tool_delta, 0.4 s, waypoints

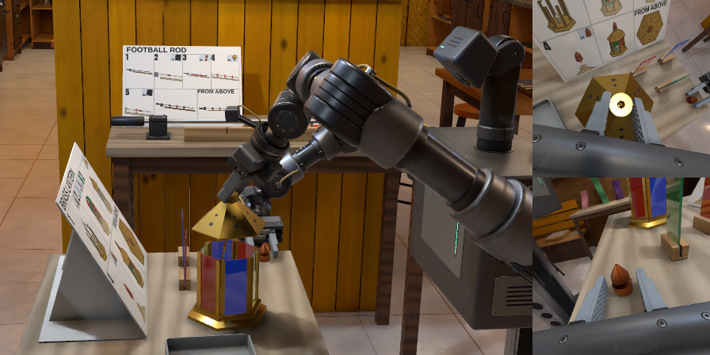R 14 722 1860, 14 21 -97, -99 0 -15, 40. L -54 489 1565, -51 80 31, 53 0 85, 29. Camera 1559, 1 28 96, 100 -3 0

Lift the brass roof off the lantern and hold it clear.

R500501500 L526501465500500499471
